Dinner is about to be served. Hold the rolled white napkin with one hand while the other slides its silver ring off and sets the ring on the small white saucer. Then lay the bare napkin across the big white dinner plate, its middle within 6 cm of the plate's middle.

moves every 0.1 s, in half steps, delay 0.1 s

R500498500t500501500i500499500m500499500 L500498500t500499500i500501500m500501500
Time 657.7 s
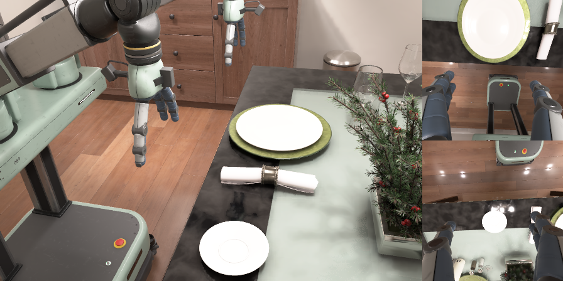C534 R470598398500600500525500597126t500425646i512574647m488574647e450548409 L512605515500600500475500403126t500575645i512426647m488426647e489553520

R509506508501500498500t500512500i500488500m500488500 L498504490498502496500t500488500i500512500m500512500
R523518520502500494500 L494516473495502490500i500512500m500512500
R544538541506500487500t500511499i500489499m500489499 L489532445493506481500t500489500i500511500m500511500
R567556561507502480500t500507499i500490499m500490499 L483550422490508472500t500493499i500511499m500511499
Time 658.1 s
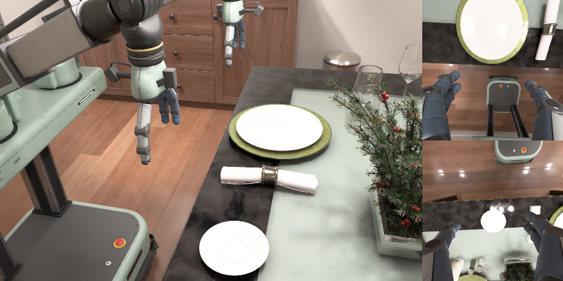C534 R473601401503600501525498597107t500437646i512561647m488561647e451550410 L511607511504600498474499404108t500563646i512438647m488438647e486555518

R583570572508502475500t500506500i500489500m500489500 L481560404488510465500t500494500i500511500m500511500
R592576580510502474500t500506500i500488500m500488500 L479566394486512461500t500494500i500511500m500511500
R595580583511502472500t500506500i500495500m500495500 L478568391484512460500t500494500i500505500m500505500
R594580584512502471500t500507500i500495500m500495500 L480570389484512460500t500493500i500505500m500505500
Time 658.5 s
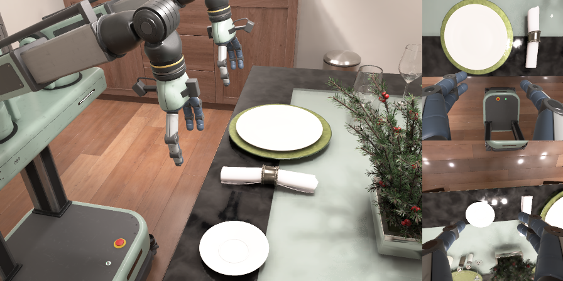C534 R487613412516599506526490596088t500444646i512549647m488549647e456561418 L509617496523597491468499405089t500556646i512450647m488450647e472566509

R594580584512502471500t500506500i500499500m500499500 L480568389484512460500t500492500i500505500m500505500
R594580584512502471500t500503501i500493500m500493500 L480568389484512460500t500496500i500501500m500501500
R595580583511502472500t500502500i500499500m500499500 L478570391484514460500t500495500i500507500m500507500
R593582581511502472500i500498500m500498500 L480572392484514460500t500498500i500502500m500502500
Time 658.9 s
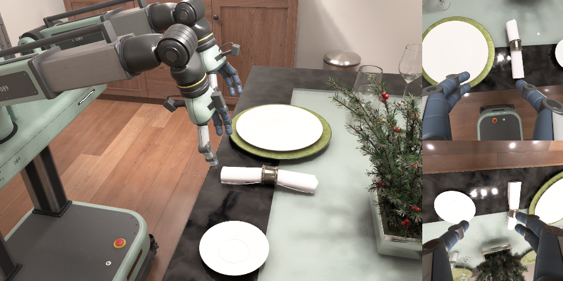C534 R502625425530595511525481595079t500449646i512545647m488545647e461573426 L506629478542589481461499408079t500550646i512453647m488453647e459580500

R592586580511502472500t500512499i500492500m500492500 L484578396484512460500t500497500
R589590578511502472500t500502500i500501500m500501500 L489584400485512463500t500497500i500503500m500503500
R583592569508502478500 L495586414487510470500t500488499i500509499m500509499
R573590559505500486500t500496500 L502586428t500498500i500502500m500502500
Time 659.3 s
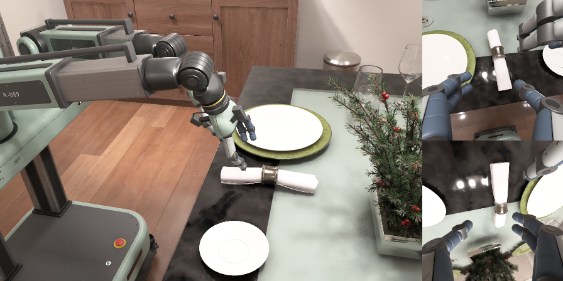C534 R517639438543589516522472593073t500454646i512544647m488544647e467588434 L504641462557577471455500411069t500544646i512458646m488458646e449596493

R557578544 L508574448t500502500i500497500m500497500
R540560530 L509558468
R522536517 L506536484
R512518508 L502518494
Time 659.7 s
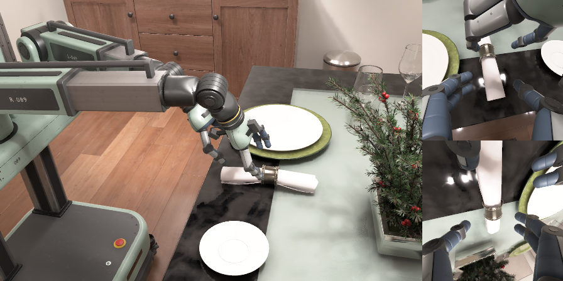C534 R525650443546587517521471593077t500452646i512546647m488546647e473598438 L506652455560574469454500411073t500546646i512456647m488456647e449606488

hold
hold
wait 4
R497496500 L500496500
hold
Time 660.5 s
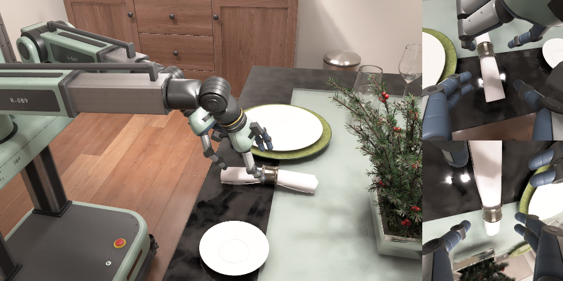C534 R526651444546587517521471593077t500452646i512546647m488546647e473599439 L506653455560574469454500411073t500546646i512456646m488456646e449606488

hold
R500498500
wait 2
R503508503t500505500i500495500m500495500 L503508500t500495500i500505500m500505500
R506520505 L504522498
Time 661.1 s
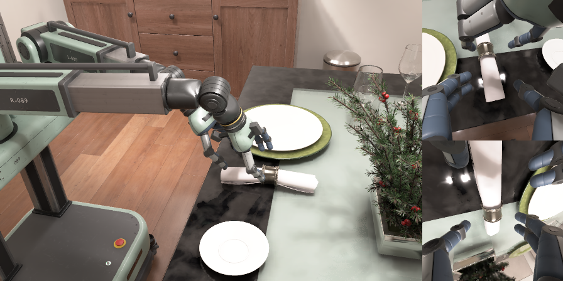C534 R526651444546587517521471593076t500453646i512546647m488546647e473599439 L506652454560574469454500411072t500545646i512456646m488456646e449606488

R511538509500502500500t500505500i500495500m500495500 L510540495t500495500i500505500m500505500
R515550513t500504500i500495500m500495500 L511552494t500495500i500505500m500505500
R518554513t500504500i500495500m500495500 L514554491t500495500i500505500m500505500
R518550513t500505500i500495500m500495500 L514552493t500495500i500505500m500505500
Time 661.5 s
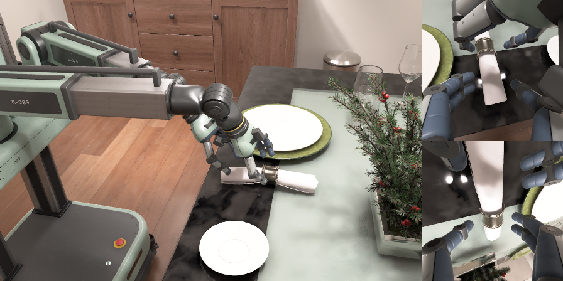C534 R528658446546587517522471593064t500459646i512540647m488540647e475604440 L508660454560574469454500411059t500539646i512462647m488462647e451612487

R513538509t500505500i500495500m500495500 L511540494t500495500i500505500m500505500
R510526506t500505500i500495500m500495500 L508528497t500495500i500505500m500505500
Rt500505500i500495500m500495500 L505514497t500495500i500505500m500505500
Rt500505500i500495500m500495500 Lt500495500i500505500m500505500
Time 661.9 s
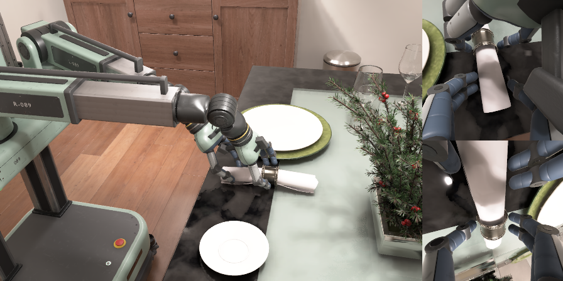C534 R530663447546587516522471593053t500464646i512534647m488534647e477609441 L509665453560574469454500411048t500533646i512468647m488468647e453617486

Rt500505500i500495500m500495500 Lt500495500i500505500m500505500
Rt500505500i500495500m500495500 Lt500495500i500505500m500505500
Rt500505500i500495500m500495500 Lt500494500i500505500m500505500
Rt500500499i500500499m500495500 Lt500494500i500505500m500505500
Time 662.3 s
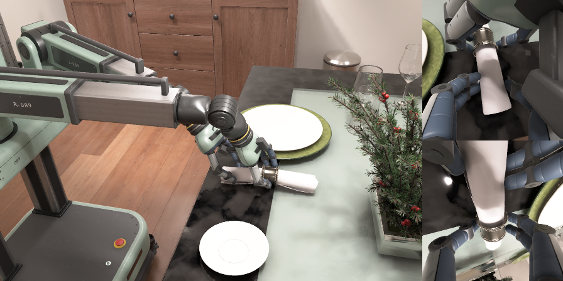C534 R530664447546587516522471593044t500469646i512530647m488530647e477609441 L509666452560574469454500411037t500527646i512473647m488473647e453617486

Rt500504499i500497499m500497499 Lt500494500i500505500m500505500
Rt500510497i500493498m500494498 Lt500494500i500505500m500505500
Rt500515496i500490498m500492497 Lt500494500i500505500m500505500
Ri500490498m500491498 Lt500494500i500505500m500505500
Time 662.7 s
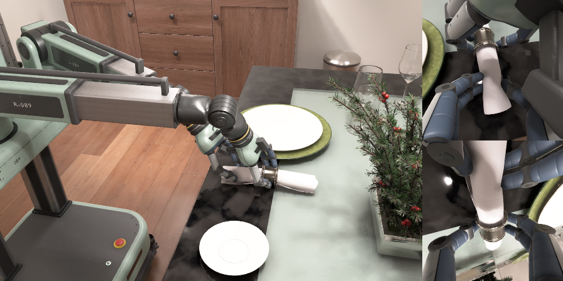C534 R530664447546587516522471593042t500470645i512530646m488529646e477609441 L509666452560574469454500411025t500521646i512478647m488478647e453617486

Lt500494500i500505500m500505500
R500498500t500513497i500490498m500490498 Lt500494500i500506500m500506500
Lt500494500i500506500m500506500
Lt500494500i500506500m500506500
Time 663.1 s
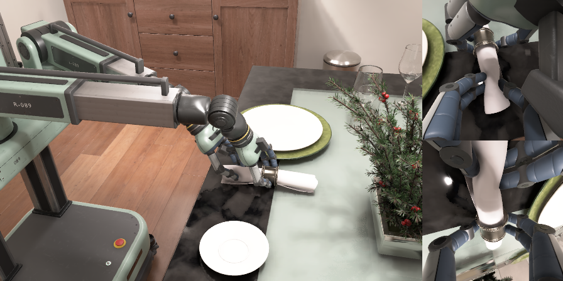C534 R530664447546587516522471593042t500470645i512530646m488528646e477609441 L509666452560574469454500411014t500515646i512483647m488483647e453617486

Lt500493499i500506499m500506499
Lt500493499i500507499m500507499
Lt500495499i500507499m500507499
R506496500 L493498502t500498499i500507499
R511492499500500497500 L486498504i500508499m500502499
